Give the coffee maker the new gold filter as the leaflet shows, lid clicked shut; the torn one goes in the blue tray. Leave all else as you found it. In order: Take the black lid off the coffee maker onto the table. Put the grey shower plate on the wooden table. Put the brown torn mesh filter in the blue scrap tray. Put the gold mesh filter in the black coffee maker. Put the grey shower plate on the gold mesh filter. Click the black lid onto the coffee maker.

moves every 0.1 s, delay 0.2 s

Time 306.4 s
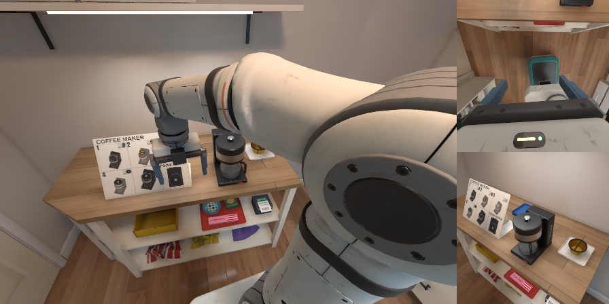C538 R468592342500600500595500531110e528517272

hold
B502500499
B508500498
B516500495
B524500491
B531499487
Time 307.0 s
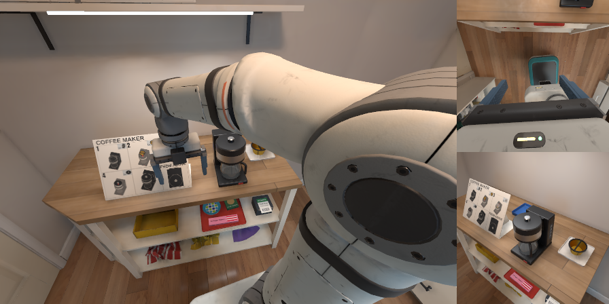C538 R468592342500600501595500531110e528517272

B538499484
B543499482
B548499481
B551499479
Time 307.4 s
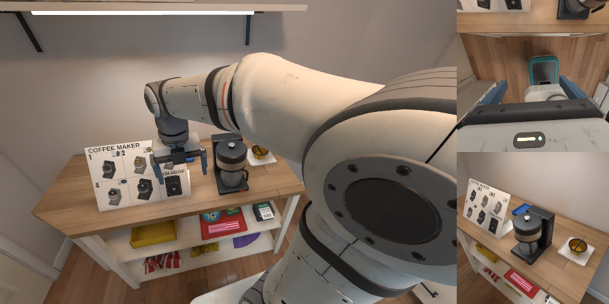C538 R468592342500600500595500531110e528517272

B553499478
B553498477
B553498476
B550498479
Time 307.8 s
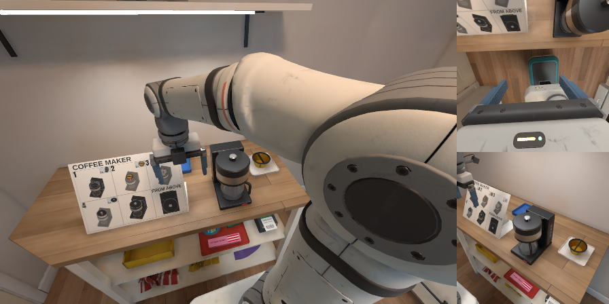C538 R468592342500600500595500531110e528517272

B546498481
B542497484
B536497488
B528497492
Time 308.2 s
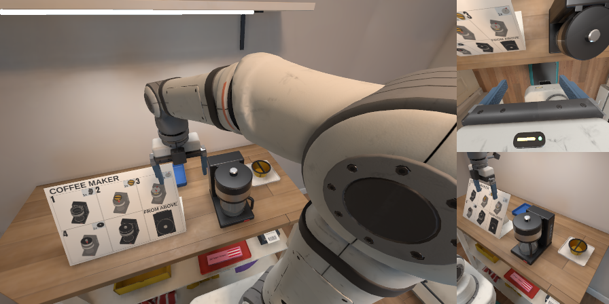C538 R468592342500600500595500531110e528517272

B521497497
B513496502
hold
hold
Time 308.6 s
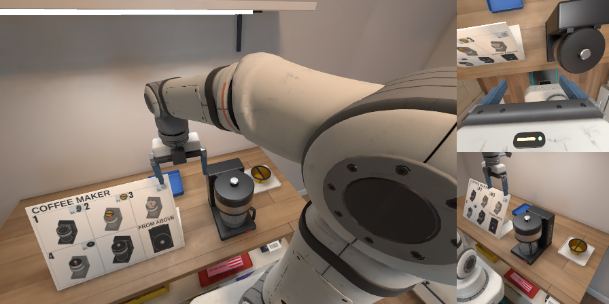C538 R468592342500600500595500531110e528517271

hold
hold
hold
hold
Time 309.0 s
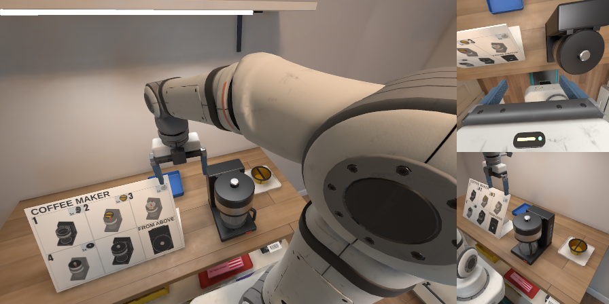C538 R468592342500600500595500531110e528517272

R506502503500500500460 B500500500
R513505507500500500460
R522508511500500500460
R529511514500500500460
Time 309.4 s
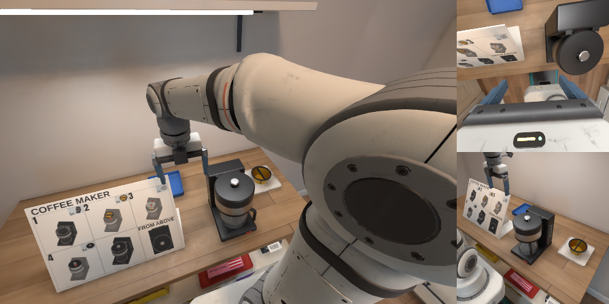C538 R471593343500600500595500531099e528517271

R535513518500500500462
R539515520
R541515521
R540515520
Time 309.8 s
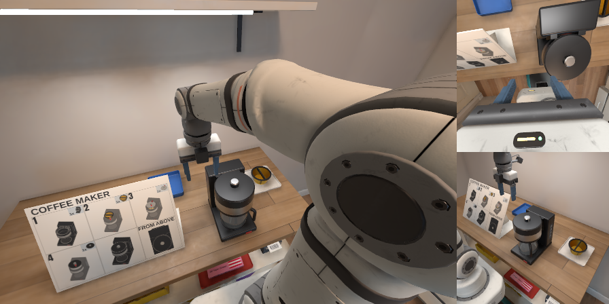C538 R485599350499600500595501531063e528517271

R537514519
R533513517
R526509513
R518506509
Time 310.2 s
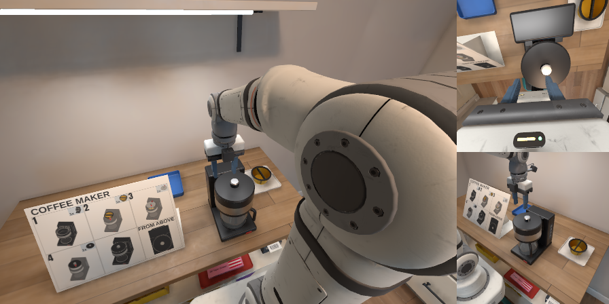C538 R501605358499600500595501531052e526517273

R509503505501499499500
hold
hold
hold
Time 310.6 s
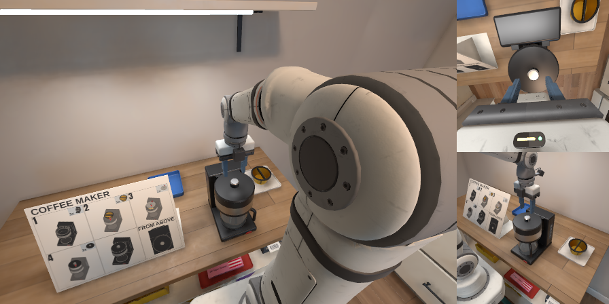C538 R506607361500600500595500531052e526517275

hold
R501507499
R501514499
R501523499
R501527499
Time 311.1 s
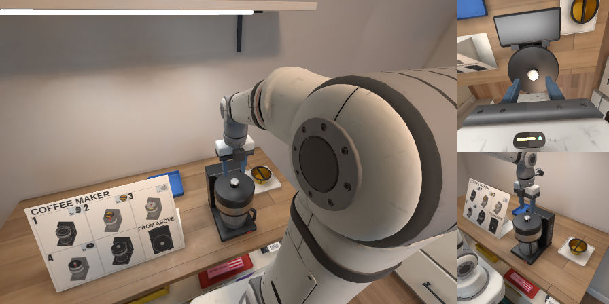C538 R506608361500600501595500531052e526517276

R501525499
R501517500
R500509500
R500503500
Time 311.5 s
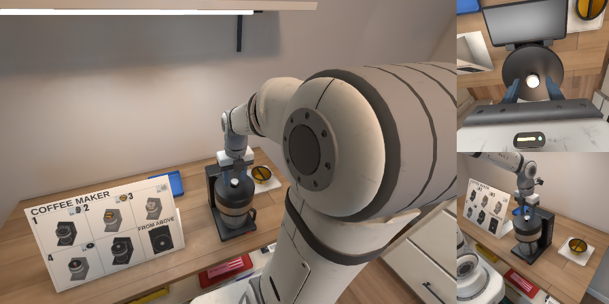C538 R506619360500600500595500531052e525517280

hold
R500499500500500500460
R500500500500500500460
R500500500500500500460
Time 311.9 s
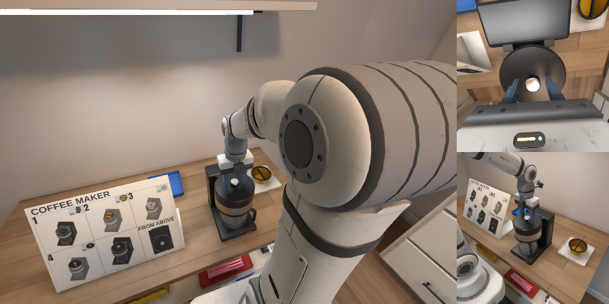C538 R506620360500600501595500531052e525517280

R500500499500500500460
R500500500500500500460
R500500500500500500467
hold
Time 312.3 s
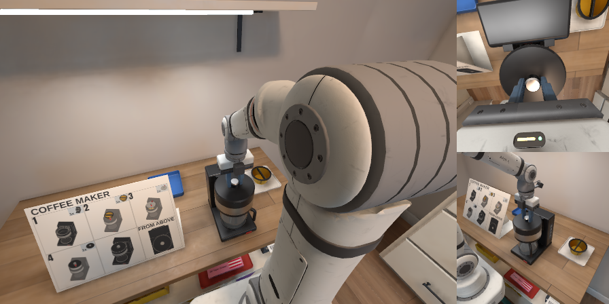C538 R506620360500600501595500531031e525517280

R500498500
R500497500
R500495500
R500497500
R500498500
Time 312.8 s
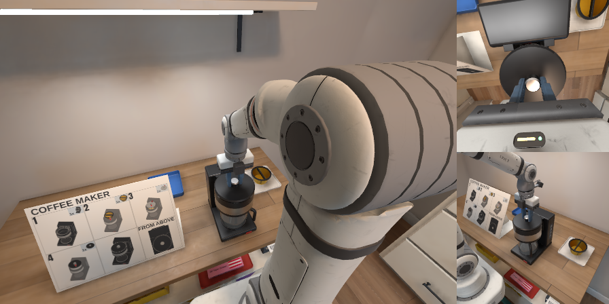C538 R506619360500600501595500531031e525517279

hold
hold
hold
R501491501
R502483501
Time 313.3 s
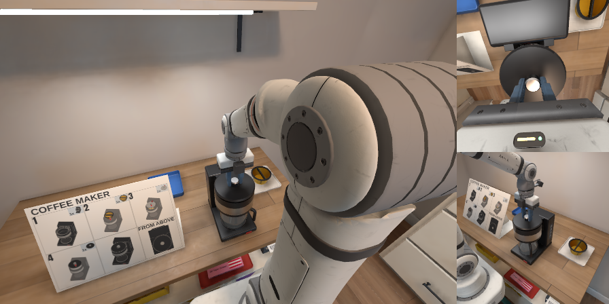C538 R506619360500600501595500531031e525517279

R509477503
R519476506
R533480512
R544488515
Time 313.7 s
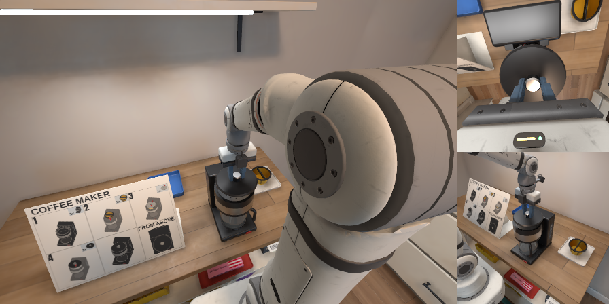C538 R510610362500600501595500532031e526517276

R550496518
R551503518
R550512517
R547521516
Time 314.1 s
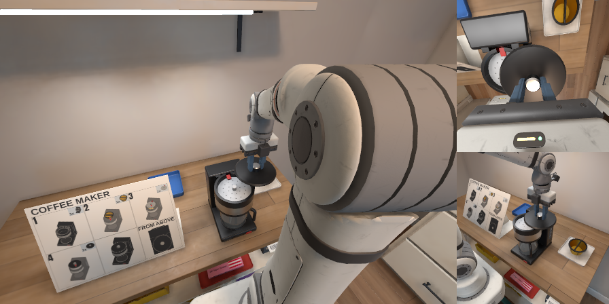C538 R530608369500600500595500531031e526517281

R542531515
R535540513
R527547510
R519551507500500500500
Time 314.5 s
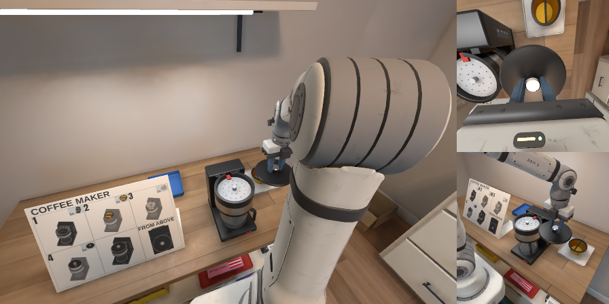C538 R548620375500600500595500531031e530519293

R512553504
R508555502
R503555501
R501555500
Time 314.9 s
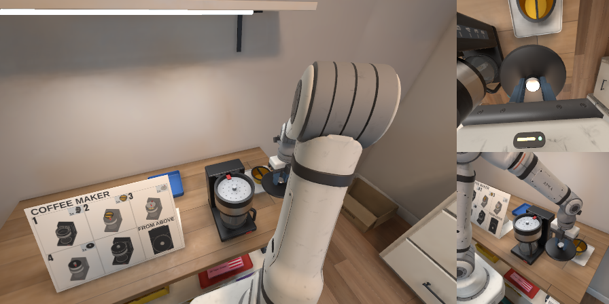C538 R554642377500600500595501531031e535523308

R500555500
R500553499
R500545500
R500535500
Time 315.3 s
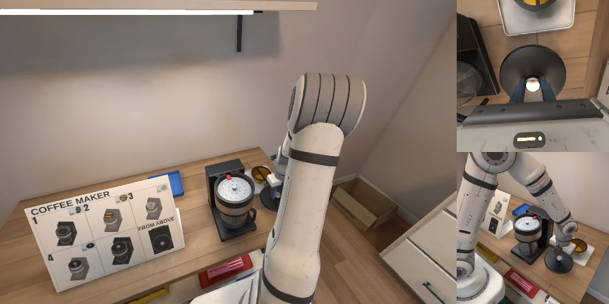C538 R555666377500600500595500531031e540531324

R500524499
R499516499
hold
R500502500
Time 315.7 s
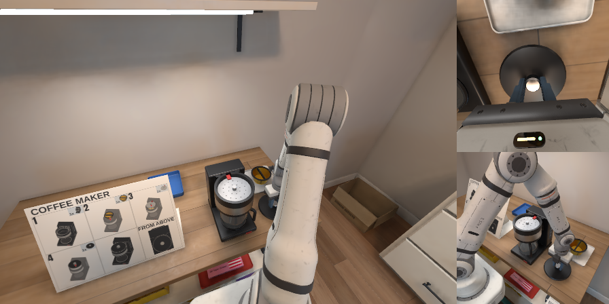C538 R555677377500600500595500531031e542537332

hold
hold
R500500500
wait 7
R500500500500500500514
hold
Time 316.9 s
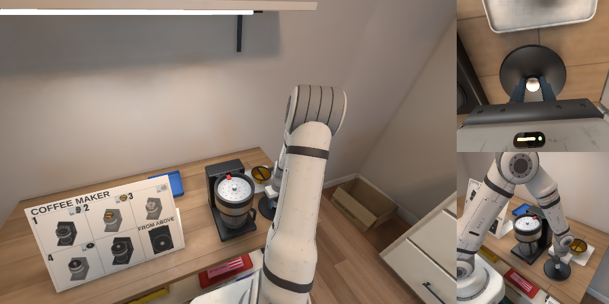C538 R555678377500600500595500531031e542537333

hold
hold
R500498500
R500491500
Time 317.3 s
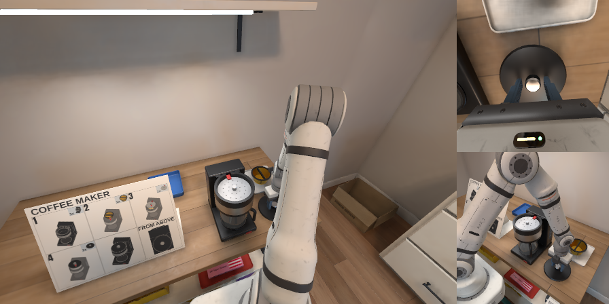C538 R555678377500600500595500531045e542537333

R500481500500500500489
R500467500
R500456500
R500450499
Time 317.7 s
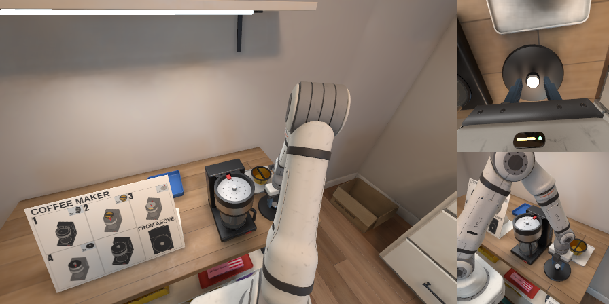C538 R554670377500600500595500531044e541533327

R500447499
R498446500
R495446499
R489448496
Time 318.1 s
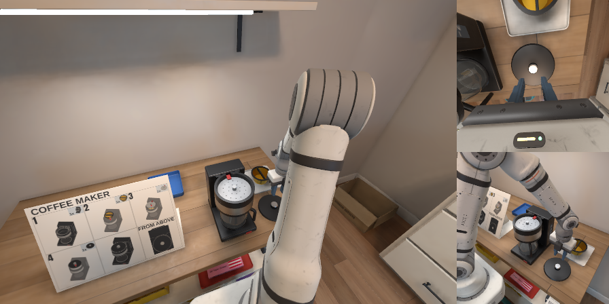C538 R554647377500600501595500531034e536524311

R482450494500499500500
R472456490
R464463488
R458473485
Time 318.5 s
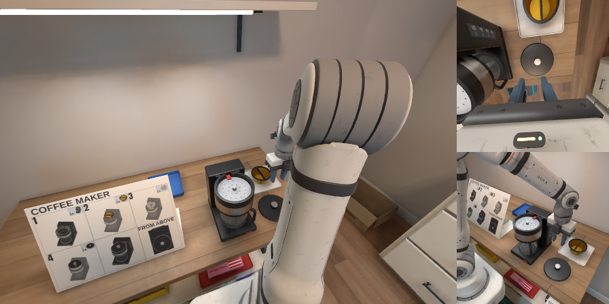C538 R547626374500600501595499532034e530519295

R453481484
R450489483
R449495483
R451498483
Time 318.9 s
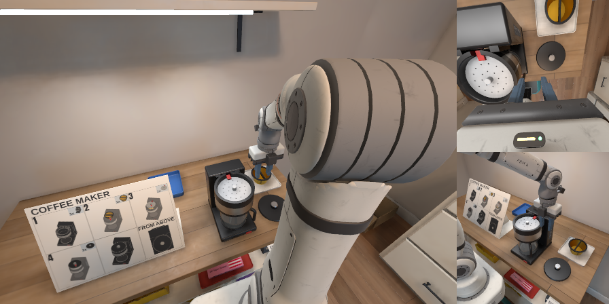C538 R527617368501600501595499532034e526517283

R456500484
R466501488
R477502492499499501500
R489501497
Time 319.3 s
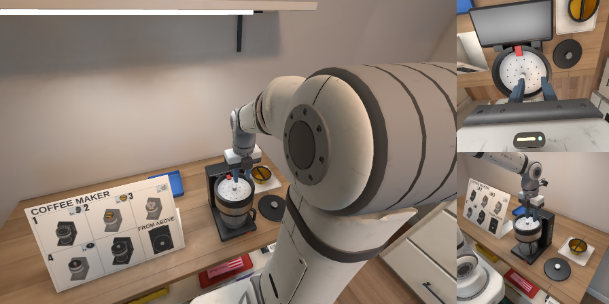C538 R509616361501600501595499532034e525517278

hold
hold
R500501500
hold
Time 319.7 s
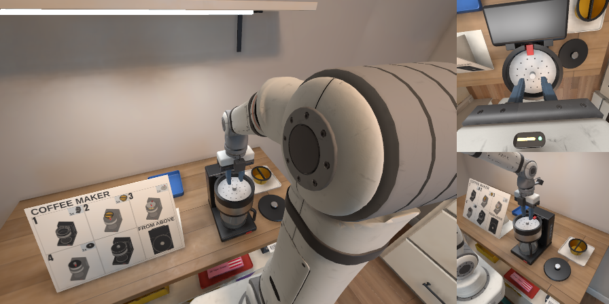C538 R506616360500600500594500533034e525517278

hold
hold
R500505500
R499510500
R499516499
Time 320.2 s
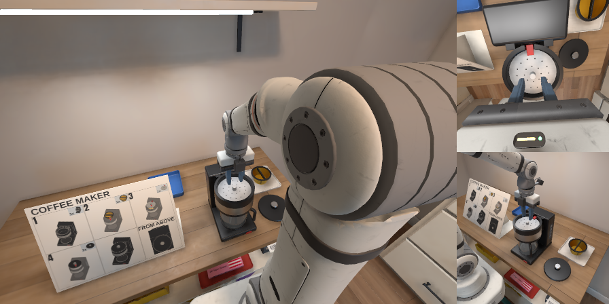C538 R506617360500600500594500533034e525517279

R500519499
R500517499
R500512500
R500506500
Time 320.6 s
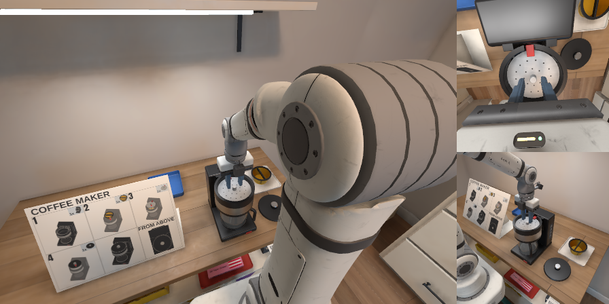C538 R506624360500600500594500533034e524517282

R500502500
hold
R500500500501500500466
hold
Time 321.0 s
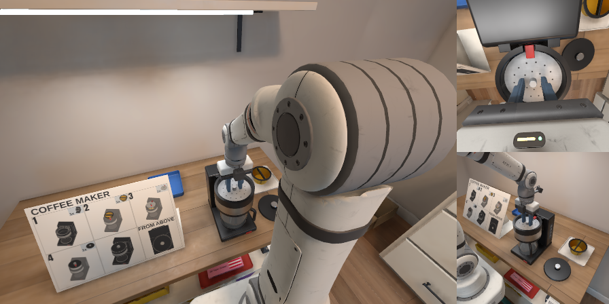C538 R506626360500600500594500533034e524517283

R500499500500500500500
hold
hold
hold
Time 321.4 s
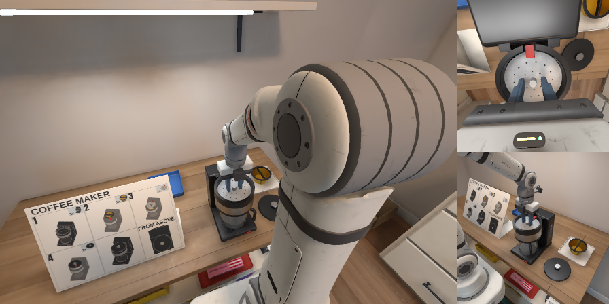C538 R506626360500600500594500533031e524517283

hold
hold
hold
hold
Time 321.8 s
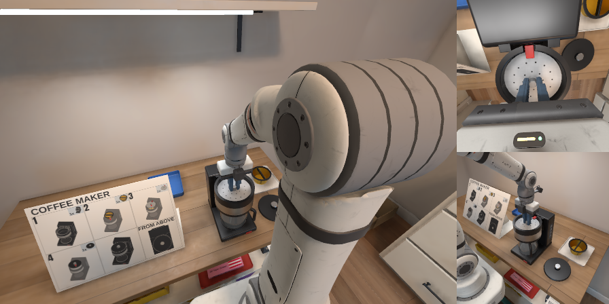C538 R506626360500600500594500533015e524517283

R500496500
R500488500
R500478501
R498470502
R493467509
R486469518
